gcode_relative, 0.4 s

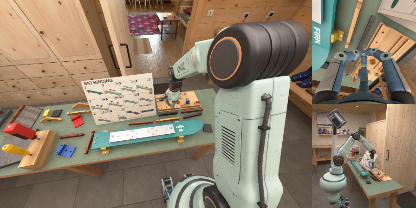R 471 30 105, 0 -1 -100, 100 -10 0, 7, tips 0 -12 146, 10 5 146, -9 5 146. Base. Head -9 52. Camera 47 199 678, 61 -9 -78, -15 -99 0

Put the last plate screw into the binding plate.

G91 G1 X-53.9 Y76.4 Z7.3 A-0.1 B0.0 C-6.9 S0.0
